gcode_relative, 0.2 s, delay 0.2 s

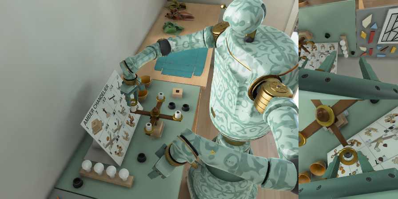R 531 -138 189, -1 0 -100, 68 73 0, 48. L 481 365 325, 35 -33 -88, 68 73 -1, 62. Base. Camera 556 850 1047, -8 -75 -66, -99 13 -3

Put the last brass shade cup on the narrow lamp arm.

T1 G91 G1 X-0.4 Y0.3 Z-3.8 A0.0 B0.0 C0.0 S38.5
